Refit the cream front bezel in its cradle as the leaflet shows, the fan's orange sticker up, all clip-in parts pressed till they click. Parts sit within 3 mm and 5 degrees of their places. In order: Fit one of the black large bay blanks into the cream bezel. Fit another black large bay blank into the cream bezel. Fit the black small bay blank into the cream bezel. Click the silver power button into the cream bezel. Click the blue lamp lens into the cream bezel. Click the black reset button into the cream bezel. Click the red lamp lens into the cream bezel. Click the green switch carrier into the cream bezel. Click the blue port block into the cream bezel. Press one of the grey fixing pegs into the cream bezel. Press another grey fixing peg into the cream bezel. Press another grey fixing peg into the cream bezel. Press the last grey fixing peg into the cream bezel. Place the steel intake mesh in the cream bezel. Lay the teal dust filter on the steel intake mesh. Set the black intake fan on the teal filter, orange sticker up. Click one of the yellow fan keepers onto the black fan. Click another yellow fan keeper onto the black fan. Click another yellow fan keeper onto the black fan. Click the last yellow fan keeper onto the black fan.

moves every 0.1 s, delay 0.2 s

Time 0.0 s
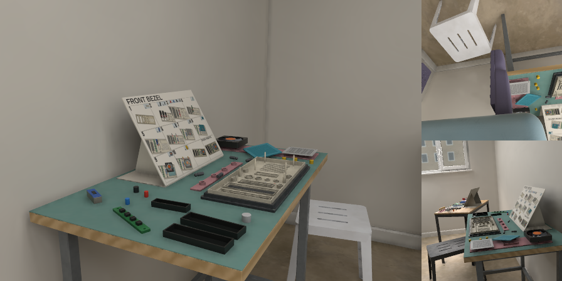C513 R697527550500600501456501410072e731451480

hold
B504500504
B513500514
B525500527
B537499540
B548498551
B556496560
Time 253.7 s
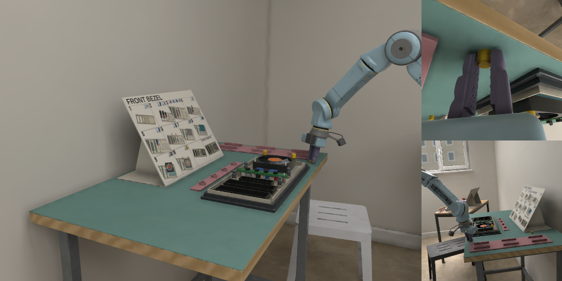C513 R590594563481598495532502405014e641492518

R494476491
R487473483
R480474473
R475477467e496493475
R472481463e493496474
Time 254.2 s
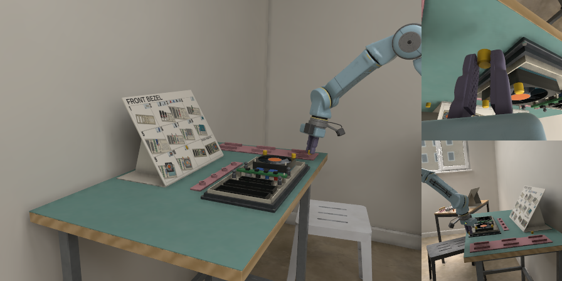C513 R586582558480598495532502405014e644488512

R471483463e493497477
R471486462e492499479
R470489461e491501480
R469492460e489504480
R471496462e488506482
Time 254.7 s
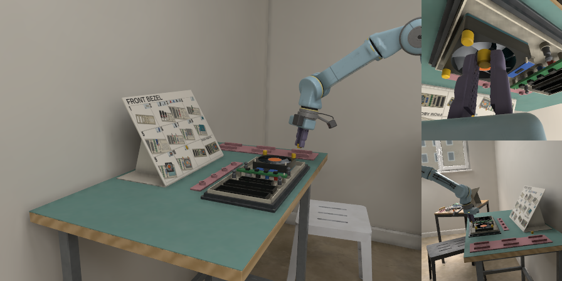C513 R570572538480598495532502405014e640486499

R476505469e487507486
R484514480e488508492
R492519490499500501500e490508497
R498518496e493506500
R500511500e496503501
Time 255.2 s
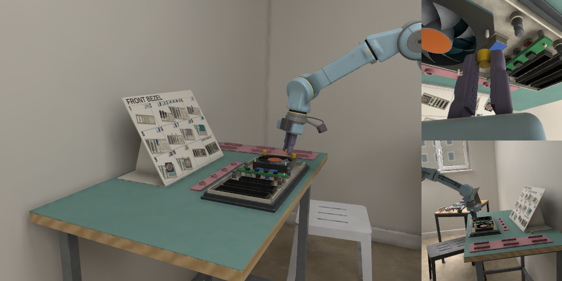C513 R557576522480598495532501405014e633490491

Re499501501
hold
hold
R499504500
R498508500
R498510500
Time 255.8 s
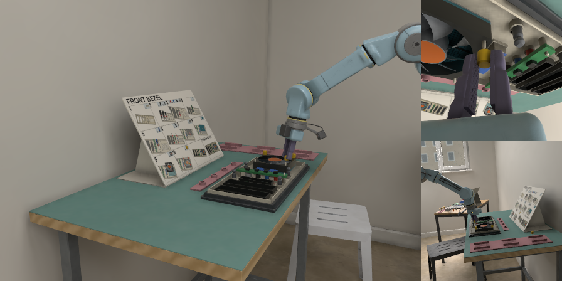C513 R557579522480598495532501405014e632491491

R500510500
R500511500
R500510500
R500510500
hold
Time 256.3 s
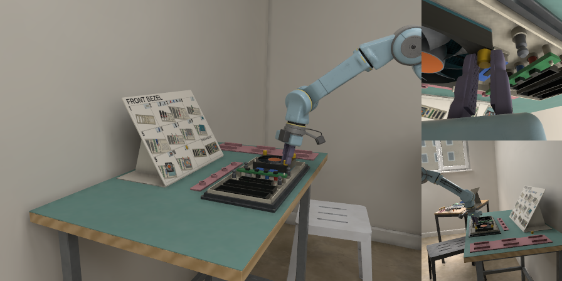C513 R557583522479598495532502405014e630493492

hold
R500503500
R500498500
R500497500
hold
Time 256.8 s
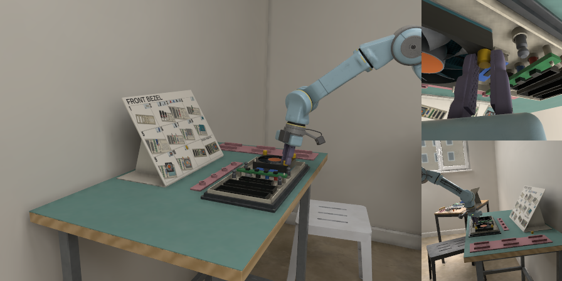C513 R557583522479598495532502405014e630493492

R500497500
hold
hold
hold
R500500500
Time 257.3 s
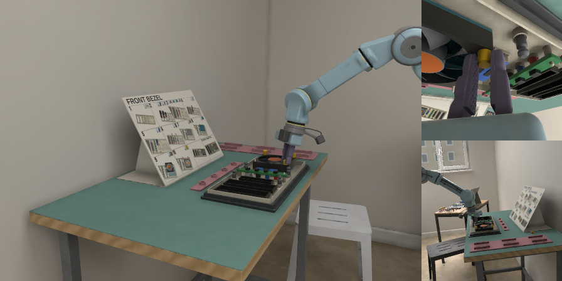C513 R557582522480598495532501405014e630493492

R500502500500500500510
R500501500499500500507
R501500500
hold
R500499500
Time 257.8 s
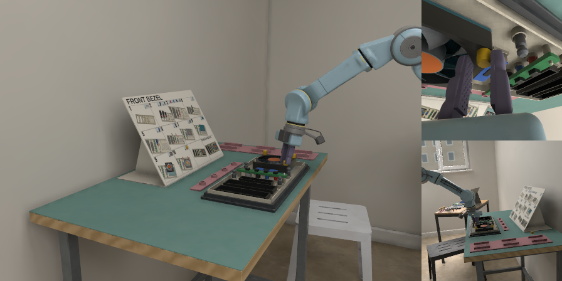C513 R556583522480598494532501405021e630493492

R500489499
R500479499
R500474499
R500477500
R500487499
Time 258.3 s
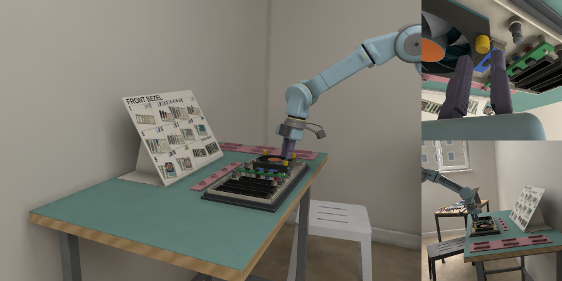C513 R557575521480598494532501405021e633490491

R500496500
hold
R500500500
hold
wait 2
R500501499
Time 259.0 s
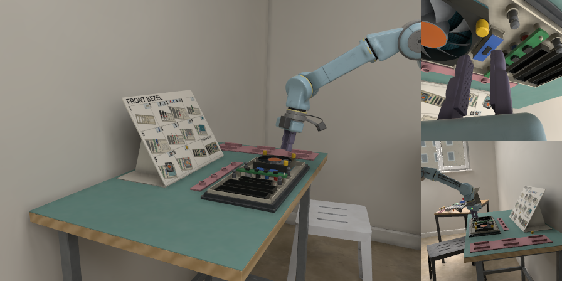C513 R557572521480598494532501405021e634489491

hold
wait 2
B504500500
B516500500
B530500500
R498501501 B536500500
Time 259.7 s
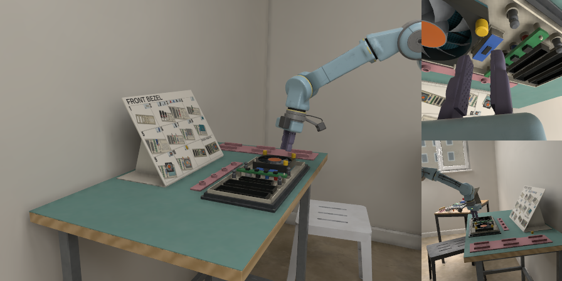C513 R556572521480598494532501405021e634489491

B531500500
B516500500
hold
hold
hold
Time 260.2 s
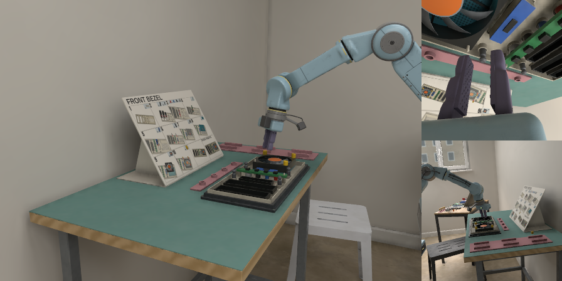C513 R543572528480598494532500405021e620489498

hold
hold
hold
R510500510499494498497
R519501522498488496490
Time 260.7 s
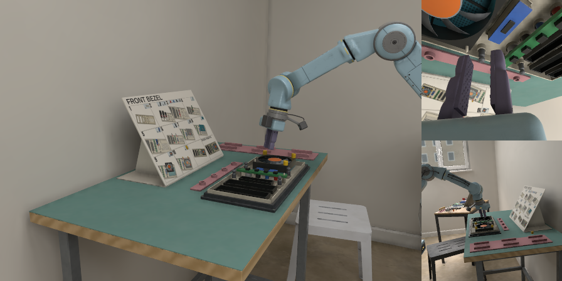C513 R544572528480598494532501405021e621489497

R521502538500483495500
R513502546504480496497
R498502552510481500500
R483502550514484504500
R472501548516487508500
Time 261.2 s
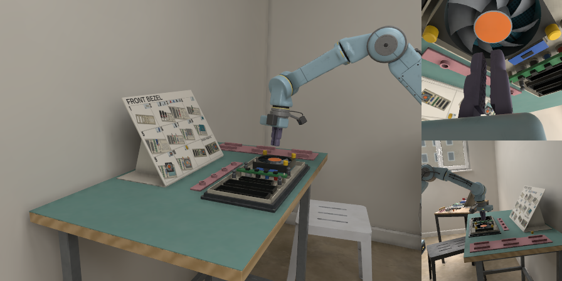C513 R551573545488599493557501418006e622491507

R466501546516490511494
R462500544516492512500
R460500543516492513500
R459499542516492515500
R459498541515493516500
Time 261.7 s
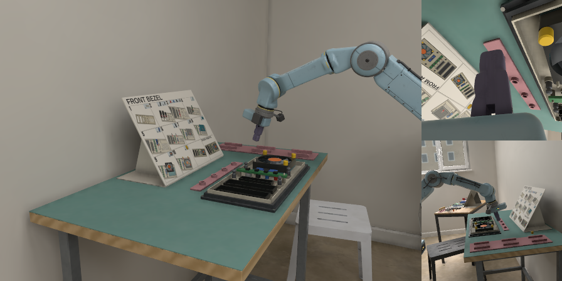C513 R534573571472594518570533437000e615501517

R459497540514494517500
R458497539513494517500
R458496539513494518500
R459496537513494518500
R467499530510495515500
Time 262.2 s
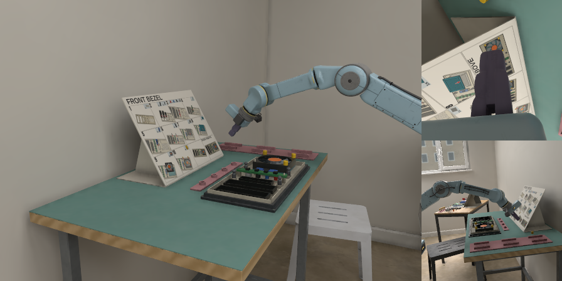C513 R510571595441572536561569462000e607521532

R475502522507496511500
R480503518506497510500
R485510513504498508500
R492521507502499504500
R497526502
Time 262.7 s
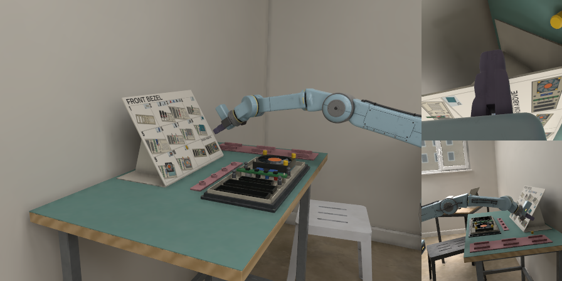C513 R498572607426555540549584476000e604540540

R499526500
R500520499
R500509499
hold
hold
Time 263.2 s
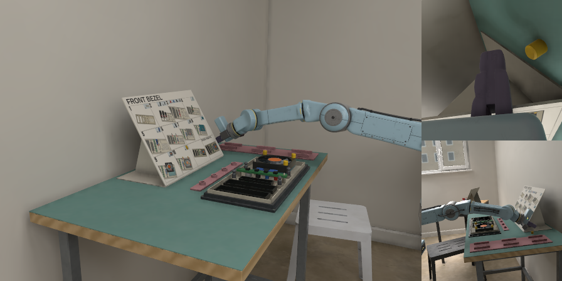C513 R497584608425553540547585477000e603548542

hold
R499509500
R499517501
R501516500
R505508498
R509503496
